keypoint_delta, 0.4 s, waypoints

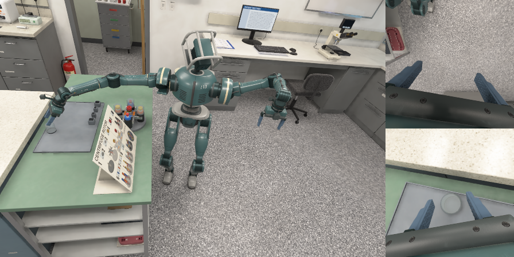R -777 937 1026, -53 79 -32, -53 -1 85, 67. L 549 749 956, 0 100 0, 99 0 -10, 110. Base. Camera 1034, 9 65 75, 99 -13 0

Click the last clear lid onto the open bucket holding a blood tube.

R500548498499500500500501501 L500500500 B500500500
